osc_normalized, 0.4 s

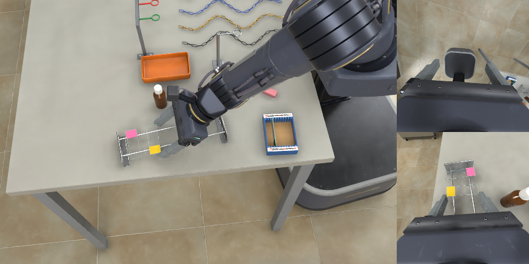R 128 -646 27, -6 -71 -70, -100 9 0, 75. L 446 -10 267, 0 0 -100, 0 -100 0, 110. Camera 575 -643 867, -46 9 -88, 26 96 -4

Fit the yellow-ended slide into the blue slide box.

[0.006, 0.008, 0.051, 0.016, 0.005, 0.001, -0.30, 0.000, 0.000, 0.000, 0.000, 0.000, 0.000, -1.00]
